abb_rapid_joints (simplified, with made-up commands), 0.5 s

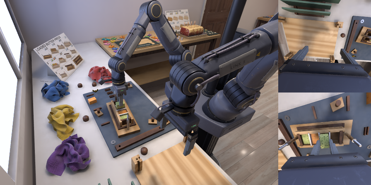R joints -12 37 -9 98 -16 47 22, 487 -173 915, 1 5 -100, -12 -99 -5, 29. L joints -7 20 -5 90 -19 72 9, 471 251 1064, 0 0 -100, 0 -100 0, 110. Torso joints 529. Base. Camera 743 493 1486, -40 -71 -58, -88 48 2
T_ROB_R: MoveAbsJ [-11.6,37.3,-9.4,98.1,-15.8,46.7,22.0], v10, fine, tool0;
T_ROB_R: g_MoveTo 29.5;
T_ROB_L: MoveAbsJ [-7.4,20.1,-5.0,89.7,-19.3,72.2,8.9], v10, fine, tool0;
T_ROB_L: g_MoveTo 110.0;
Set_torso [529.1];
Set_base [0.0,0.0,0.0];

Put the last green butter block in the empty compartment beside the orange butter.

T_ROB_R: MoveAbsJ [-13.9,38.9,-11.1,98.3,-17.9,45.7,24.6], v20, fine, tool0;
T_ROB_R: g_MoveTo 26.8;
Set_base [0.1,0.1,0.0];
